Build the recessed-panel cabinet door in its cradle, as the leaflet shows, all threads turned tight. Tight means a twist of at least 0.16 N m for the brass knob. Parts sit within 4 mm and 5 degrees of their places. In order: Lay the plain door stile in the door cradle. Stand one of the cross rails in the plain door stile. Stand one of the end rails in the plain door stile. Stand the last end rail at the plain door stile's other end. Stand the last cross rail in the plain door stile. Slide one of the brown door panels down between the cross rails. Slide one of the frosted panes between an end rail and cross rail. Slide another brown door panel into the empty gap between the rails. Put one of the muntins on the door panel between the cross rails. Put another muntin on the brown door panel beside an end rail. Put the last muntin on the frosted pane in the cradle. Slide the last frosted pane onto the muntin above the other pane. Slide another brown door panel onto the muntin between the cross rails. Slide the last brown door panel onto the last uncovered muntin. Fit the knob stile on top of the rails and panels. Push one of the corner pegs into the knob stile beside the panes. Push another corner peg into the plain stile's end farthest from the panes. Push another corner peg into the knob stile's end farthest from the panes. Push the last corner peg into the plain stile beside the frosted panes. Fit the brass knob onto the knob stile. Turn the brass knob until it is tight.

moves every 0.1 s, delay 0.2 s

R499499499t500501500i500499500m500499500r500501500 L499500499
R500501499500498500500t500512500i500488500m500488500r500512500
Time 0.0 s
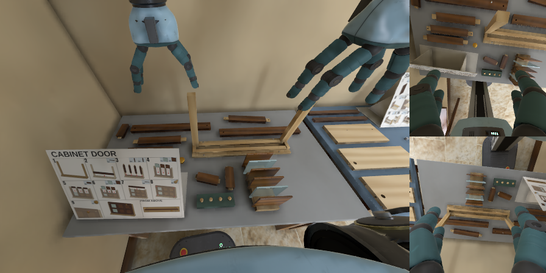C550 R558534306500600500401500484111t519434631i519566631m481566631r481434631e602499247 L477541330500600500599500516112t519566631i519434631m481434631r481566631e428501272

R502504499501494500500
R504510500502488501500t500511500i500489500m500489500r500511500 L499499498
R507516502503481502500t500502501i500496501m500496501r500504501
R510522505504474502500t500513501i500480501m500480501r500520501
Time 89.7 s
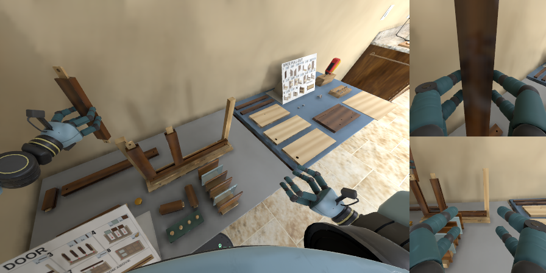C550 R575611300442510581581507558060t519462631i519538631m481538631r481462631e616533279 L399576340510511599599504489037t519526630i519473631m481473631r481527631e373548215

B499476480
B498464470
B498454461
B498446454
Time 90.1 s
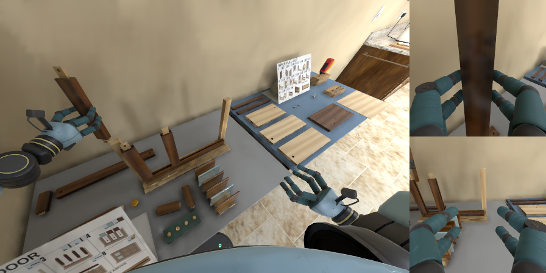C550 R576610300442510581581506558060t519462631i519538631m481538631r481462631e618533279 L400577340511511599599503489037t519526630i519473631m481473631r481527631e376548216

B497441450
B496440449
B496442451
B497446455
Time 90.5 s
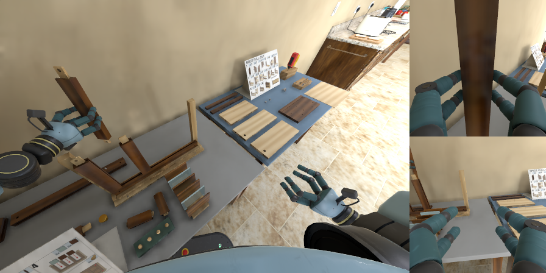C550 R575611300442510581581507558060t519462631i519538631m481538631r481462631e616533278 L400576340511511599599504489037t519526630i519473631m481473631r481527631e374548215

B498453460
B498462468
B499474477
B500487488
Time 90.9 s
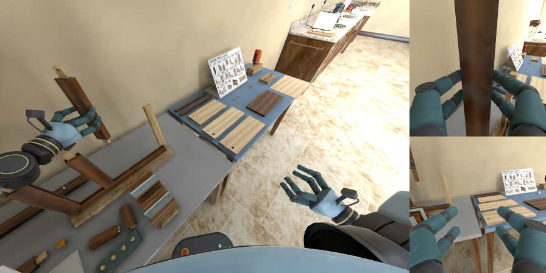C550 R575611300442509581581507558060t519462631i519538631m481538631r481462631e614533278 L399576340510511599599504489037t519526630i519473631m481473631r481527631e372548215

hold
hold
Lt500474490m500541478
hold
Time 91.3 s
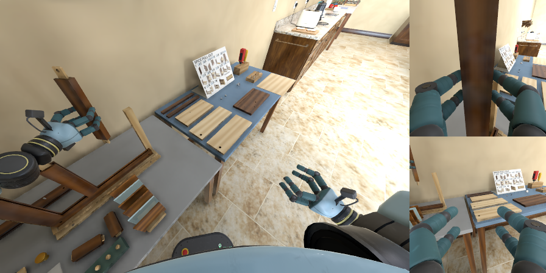C550 R574611300442509581581507558060t519462631i519538631m481538631r481462631e614533279 L399576340510511599599504489037t519526630i519473631m481473631r481527631e372548215

hold
hold
hold
hold
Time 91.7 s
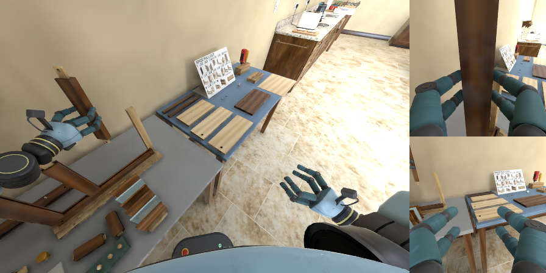C550 R575611300442510581581507558060t519462631i519538631m481538631r481462631e616533279 L400576340510511599599504489037t519526630i519473631m481473631r481527631e374548215

L499501499
L503505501502497500500
L507513503504494499500
L514525508506488498500
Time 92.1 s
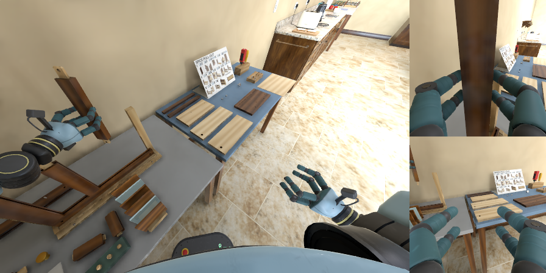C550 R575611300442510581581507558060t519462631i519538631m481538631r481462631e616533279 L400576340510511599599504489037t519526630i519473631m481473631r481527631e374548216

L519537511508483498500
L527548514509476498500
L534555514508470498500
L540556512506466498500
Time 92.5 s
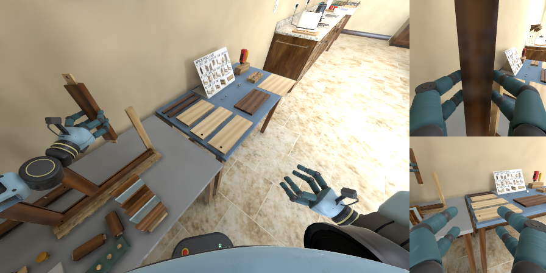C550 R575611300442510581581507558060t519462631i519538631m481538631r481462631e616533279 L403583343499505600600503501037t519526630i519473631m481473631r481527631e372554224

L542554510503463498500
L542548509501462498500e565570571
L540542509499463499500e576562560
L532535511498468499500e575550544
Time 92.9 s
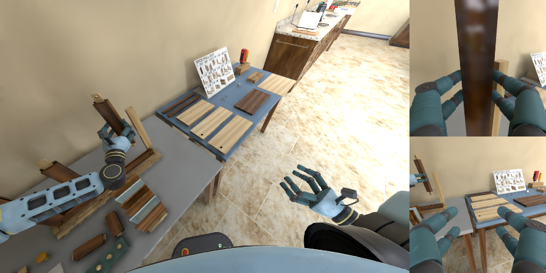C550 R575611300442510581581507558060t519462631i519538631m481538631r481462631e616533278 L413602348464497593593499536037t519526630i519473631m481473631r481527631e381578247

L521529513497474499500e568539529
L507522513497481498500e550526516
L496516513498488499500
L491511511
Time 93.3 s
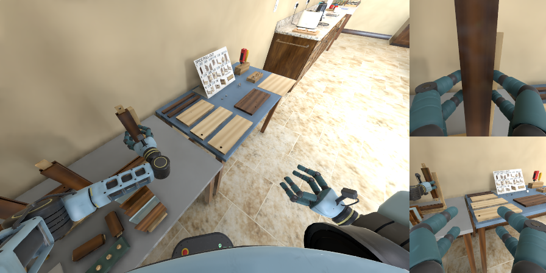C550 R575611300442510581581507558060t519462631i519538631m481538631r481462631e615533278 L423615352431498572572499569037t519526630i519473631m481473631r481527631e405596264

L490507509
L493503505
hold
hold
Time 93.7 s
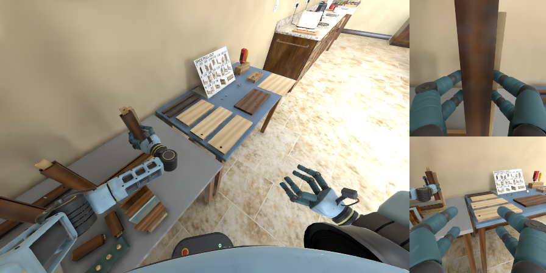C550 R575611300442510581581507558060t519462631i519538631m481538631r481462631e615533278 L421619356424500565565500576037t519526630i519473631m481474631r481527631e413600267

hold
hold
L497500500499499500500
L496501501
L496503501499499500500
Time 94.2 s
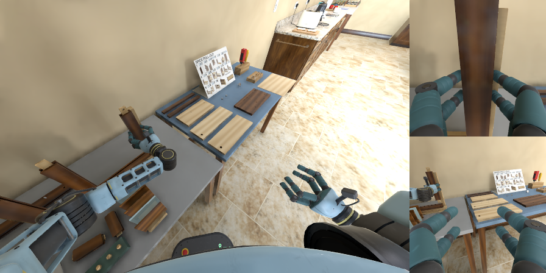C550 R575611300442510581581507558060t519462631i519538631m481538631r481462631e615533278 L421620357424500565565500576037t519526630i519473631m481473631r481527631e413600267

L498505500
L499506499
L499506499
L499506499
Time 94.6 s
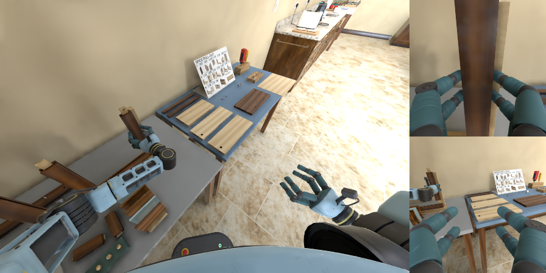C550 R575611300442510581581507558060t519462631i519538631m481538631r481462631e615533278 L420621358423500564564501577037t519526630i519473631m481474631r481527631e413600267

L499507499
L499507499
L499507499
L499506499
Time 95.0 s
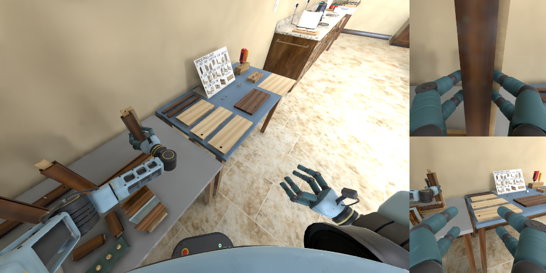C550 R575611300442510581581507558060t519462631i519538631m481538631r481462631e615533278 L420623358423500564564501577037t519526630i519473631m481473631r481527631e414600267

L499506499
L499506499
L500507499
L499507498
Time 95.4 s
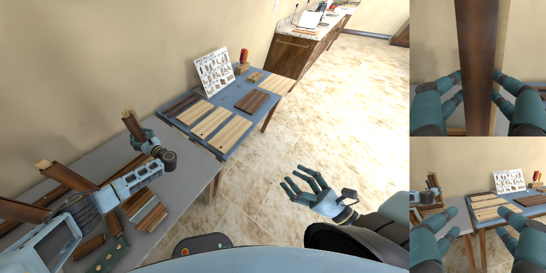C550 R575611300442510581581507558060t519462631i519538631m481538631r481462631e615533278 L420626358423500564564501577037t519526630i519473631m481473631r481527631e415601267

L499507498
L499507498
L500507499
L500507499
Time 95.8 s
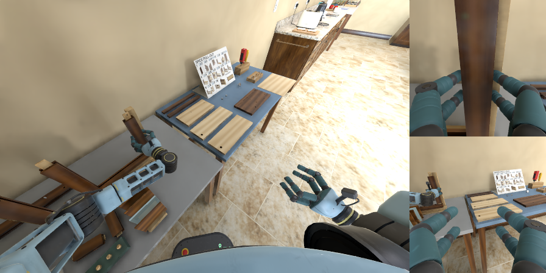C550 R575611300442510581581507558060t519462631i519538631m481538631r481462631e615533278 L420628358423500564564501577037t519526630i519473631m481473631r481527631e417602266

L500506499
L499506499
L499499499
hold
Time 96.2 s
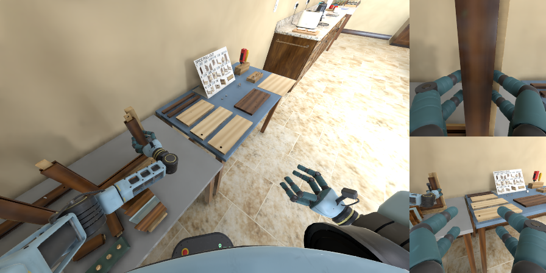C550 R575611300442509581581507558060t519462631i519538631m481538631r481462631e615533279 L420630358423500564564501577037t519526630i519473631m481473631r481527631e418602267

hold
hold
hold
hold
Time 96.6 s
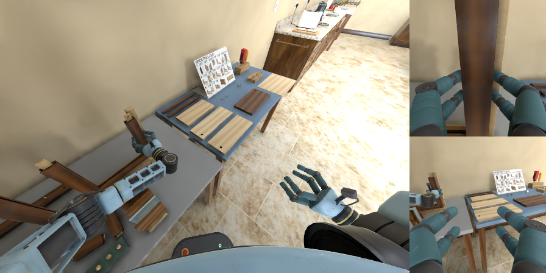C550 R575611300442510581581507558060t519462631i519538631m481538631r481462631e615533278 L420630358423500564564501577037t519526630i519473631m481473631r481527631e418602266

L499500499t500478492i500537482m500536483r500465484
Lt500490498i500517496m500516496r500484496
Lt500501500i500499500m500499500r500501500
Lt500503500i500497500m500497500r500503500
Lt500504500i500495500m500496500r500504500
Lt500514500i500486500m500486500r500514500
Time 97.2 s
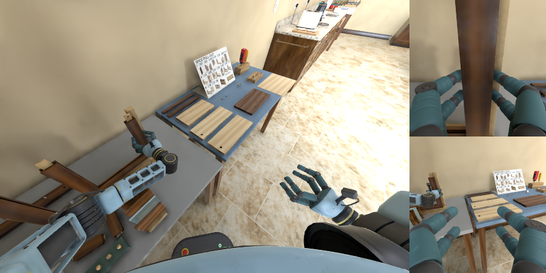C550 R575611300442509581581507558060t519462631i519538631m481538631r481462631e615533279 L420630358423500564564501577041t519528631i519471631m481472631r481529631e418602267

Lt500519500i500480500m500480500r500519500
Lt500515500i500485500m500484500r500516500
Lr500509500
Lr500503500
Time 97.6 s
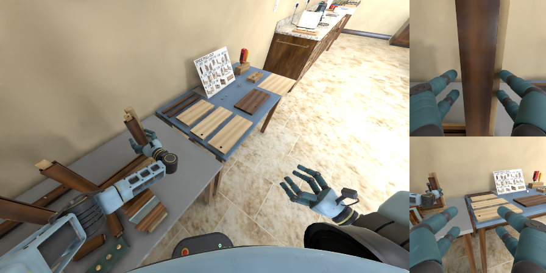C550 R575611300442510581581507558060t519462631i519538631m481538631r481462631e615533278 L420630358423501564564501577071t519544631i519457631m481457631r481543631e418602266

hold
L502499496
L506499492
L513498486
L520496480501502501500
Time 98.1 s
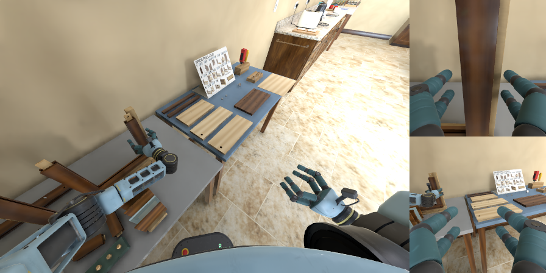C550 R575611300442510581581507558060t519462631i519538631m481538631r481462631e615533278 L420630358423501564564501577079t519548631i519452631m481452631r481548631e418603266

L521491477502507502500
L516485477503512503500
L504476482504520505500e458489481
L491470488505527507500e442476477
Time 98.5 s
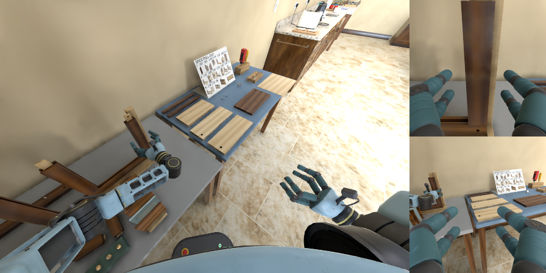C550 R575611300442509581581507558060t519462631i519538631m481538631r481462631e615533278 L426629352425500566566501575079t519548631i519452631m481452631r481548631e417604264

L481462494504533507500e430462472
L476457497502536507500e428450466
L475450498500538507500e431438461
L476445499497538506500
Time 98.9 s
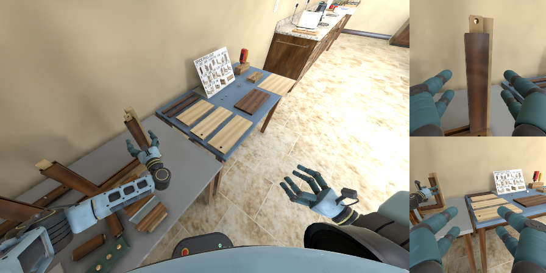C550 R575611300442509581581507558060t519462631i519538631m481538631r481462631e615533278 L426620348446492584584503554079t519548631i519452631m481452631r481548631e400598256

L477438498494538505500
L479434497491537504500
L482434495489533504500
L485438493488528503500
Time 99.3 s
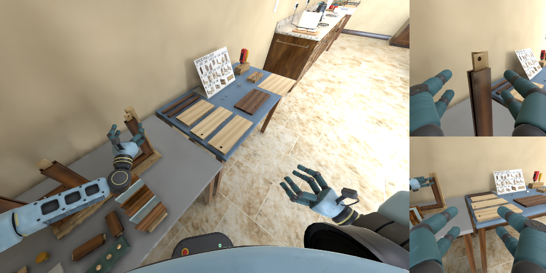C550 R575611300442509581581507558060t519462631i519538631m481538631r481462631e616533279 L419602349488492599599510513080t519548631i519452631m481452631r481548631e379576242

L488450493490521503500
L491462494492515502500
L495477496
L498488497498504500500
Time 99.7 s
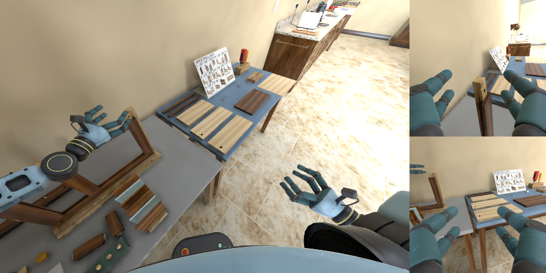C550 R575611300442509581581507558060t519462631i519538631m481538631r481462631e616533279 L415582348522505598597512478080t519548631i519452631m481452631r481548631e373557227

hold
L500498499500501500500
L500499499
hold
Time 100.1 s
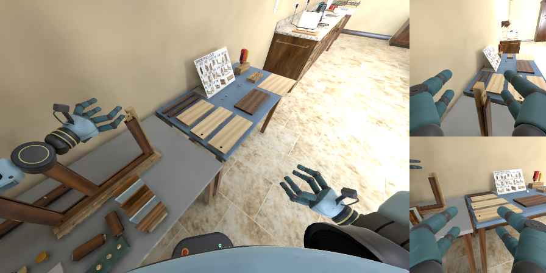C550 R575611300442510581581507558060t519462631i519538631m481538631r481462631e616533279 L413576347529509595595512470080t519548631i519452631m481452631r481548631e372553224

hold
B500502501
B499509507
B498520515
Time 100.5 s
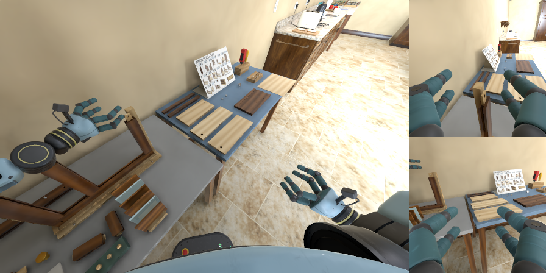C550 R575611300442510581581507558060t519462631i519538631m481538631r481462631e616533279 L413576347529510595595512470080t519548631i519452631m481452631r481548631e372553224

B497531524
B496541532
B494550539
B493557543
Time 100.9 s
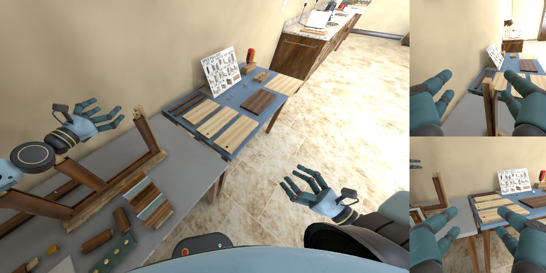C550 R574611300442509581581507558060t519462631i519538631m481538631r481462631e613533278 L413576346529510595595513470080t519548631i519452631m481452631r481548631e370553223

B492561546
B492562548
B492561547
B493557545
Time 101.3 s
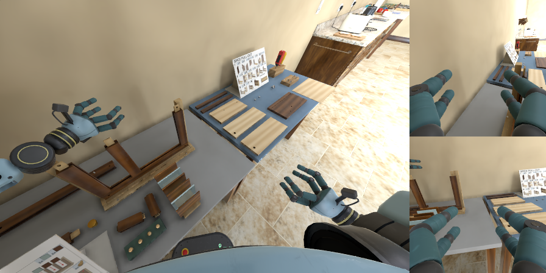C550 R575611300442510581581507558060t519462631i519538631m481538631r481462631e615533278 L413576346529510595595512470080t519548631i519452631m481452631r481548631e372553223

B494552540
B495545535
B496536528
B497525520
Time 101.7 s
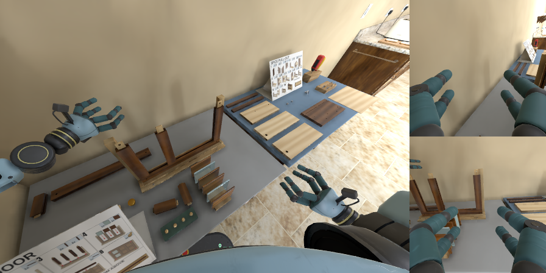C550 R575610300442510581581507558060t519462631i519538631m481538631r481462631e617533279 L414577347529509595595512470080t519548631i519452631m481452631r481548631e374553224

B498513510
hold
hold
hold
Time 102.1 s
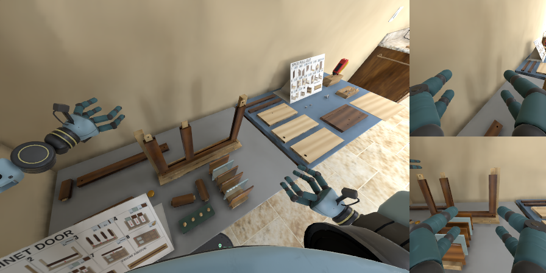C550 R576610300442510581581506558060t519462631i519538631m481538631r481462631e618533279 L414577347529509595595512470080t519548631i519452631m481452631r481548631e374553225

hold
hold
hold
hold
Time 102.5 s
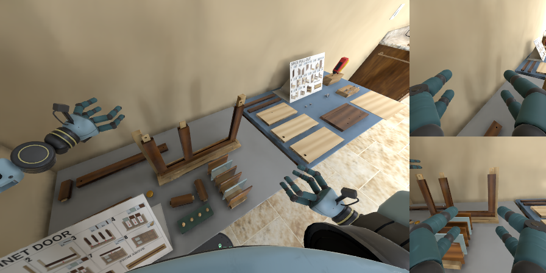C550 R575611300442509581581507558060t519462631i519538631m481538631r481462631e615533278 L413576347529510595595513470080t519548631i519452631m481452631r481548631e372553224

hold
hold
L500505499498502501500
L499513497494504502500
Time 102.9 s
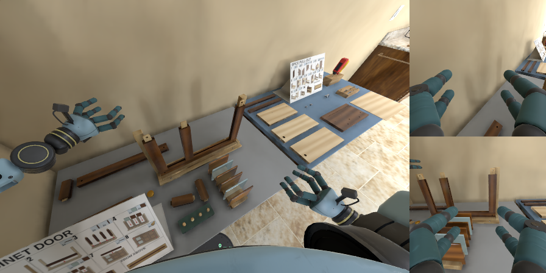C550 R575611300442510581581507558060t519462631i519538631m481538631r481462631e616533279 L413576347529509595595512470080t519548631i519452631m481452631r481548631e372553224

L497526494489507505500
L495537490484509508500
L492549484479513511500
L490557477476515514500
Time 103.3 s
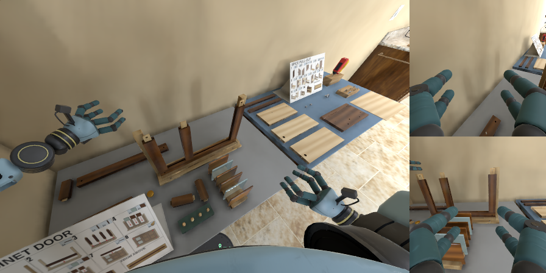C550 R575611300442510581581507558060t519462631i519538631m481538631r481462631e616533279 L413580346533516593593513465080t519548631i519452631m481452631r481548631e372553224

L488561470474516516500
L486561465473516517500
L485560460472515519500
L485557457473515520500
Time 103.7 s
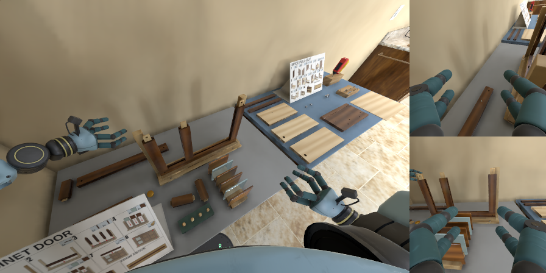C550 R575611300442510581581507558060t519462631i519538631m481538631r481462631e616533279 L411599339542543579584514447080t519548631i519452631m481452631r481548631e372554224

L485554453473514521500
L485551450474513521500
L485548447474511522500
L485546445475510523500
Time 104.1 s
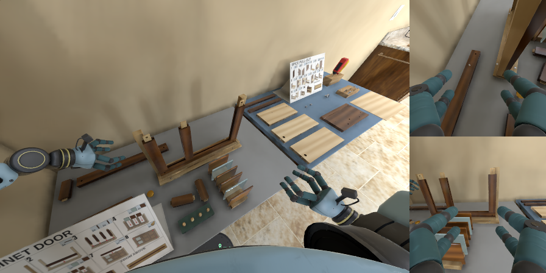C550 R575611300442510581581507558060t519462631i519538631m481538631r481462631e616533279 L406620325541574553570512429080t519548631i519452631m481452631r481548631e372554224

L485543444477509523500
L485542443478509523500
L486539446481508521500
L488537451484507518500
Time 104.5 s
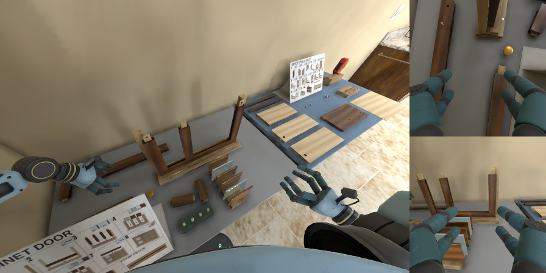C550 R575611300442510581581507558060t519462631i519538631m481538631r481462631e616533279 L401637306524594524558506419080t519548631i519452631m481452631r481548631e373555224

L491533462489505513500
L494529473493503509500
L497523484496502505500
L499516492
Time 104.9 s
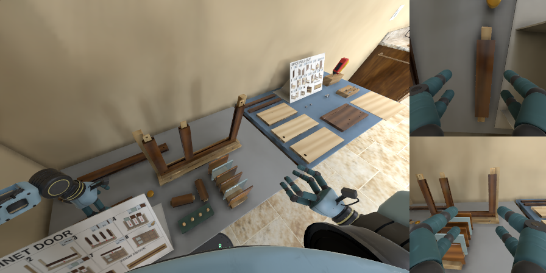C550 R575611300442510581581507558060t519462631i519538631m481538631r481462631e616533279 L396650289505600504550501413080t519548631i519452631m481452631r481548631e373556224

L500509497
hold
hold
hold
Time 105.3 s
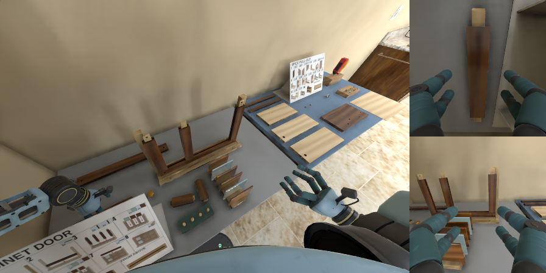C550 R575611300442510581581507558060t519462631i519538631m481538631r481462631e616533279 L395656285500600500548500412080t519548631i519452631m481452631r481548631e373559225

L500502499t500494500i500505500m500505500r500495500
L500507499
L500513499t500494500m500505500
L500519499t500494500i500505500m500505500r500495500
L499525498t500494500i500505500m500505500r500495500
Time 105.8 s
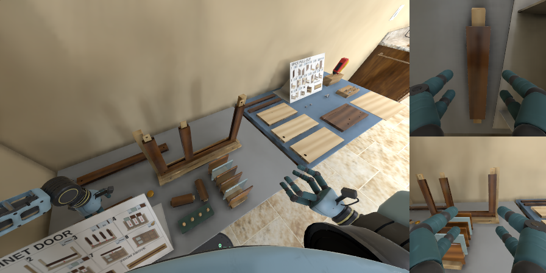C550 R575611300442510581581507558060t519462631i519538631m481538631r481462631e616533279 L395657285500600500548500412073t519544631i519455631m481455631r481545631e373559226

L500528498t500494500i500505500m500505500r500495500
L500526498t500495500i500505500m500505500r500495500
L500521499t500495500i500505500m500505500r500495500
L500514499t500495500i500505500m500505500r500495500
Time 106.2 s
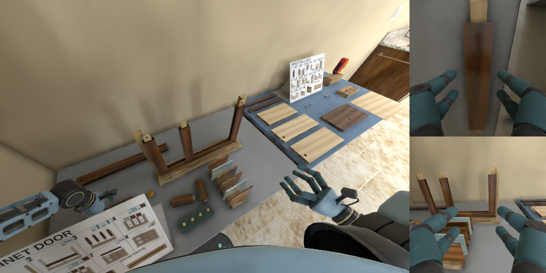C550 R575611300442510581581507558060t519462631i519538631m481538631r481462631e616533279 L394665285500600500548500412061t519537631i519460631m481460631r481540631e373563228

L500508499t500495500i500505500m500505500r500495500
Lt500495500i500505500m500505500r500495500
Lt500495500i500505500m500505500r500495500
Lt500495500i500505500m500505500r500495500
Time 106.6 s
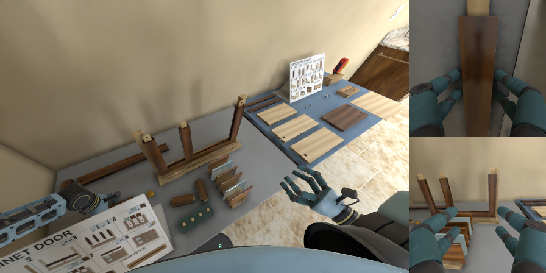C550 R575611300442510581581507558060t519462631i519538631m481538631r481462631e616533279 L395671285500600500548500412050t519531631i519465631m481465631r481535631e374567230

Lt500495500i500505500m500505500r500495500
Lt500501500i500501500m500505500r500495500
Lm500499500r500495500
Lt500499500i500502500m500501500r500499500
